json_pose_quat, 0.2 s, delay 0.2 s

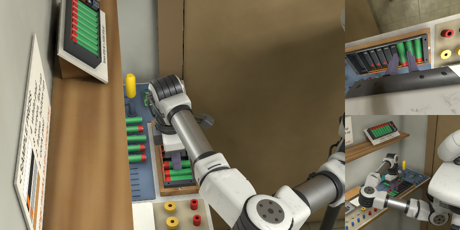R 606 -209 38, -10 2 -100, 21 98 0, 24. Camera 899 635 1021, -23 -69 -68, -95 32 0
{"arm": {"position": [0.606, -0.209, 0.038], "rotation": [0.050, -0.107, -0.993, -0.005], "gripper": 0.024}}

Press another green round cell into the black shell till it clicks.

{"arm": {"position": [0.603, -0.216, 0.050], "rotation": [0.008, -0.108, -0.994, 0.030]}}
